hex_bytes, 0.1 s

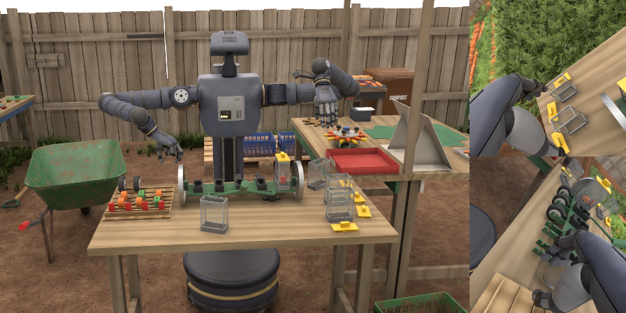R -281 611 1725, 2 100 0, 100 -2 6, 43, tips 15 18 124, 23 76 125, 6 76 125, -10 40 66, -22 39 59. L 332 435 1667, 0 100 0, -7 0 100, 96, tips 15 12 123, 21 -106 124, 4 -106 125, -13 -107 122, -28 -104 102. Base. Camera 750, 0 33 94, 100 1 0

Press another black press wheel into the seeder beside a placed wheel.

80F6D780D8088008028B5800800800800800800800800800800800800800800800800800800800800800000800800800800800800800800800800800800800800800800800800
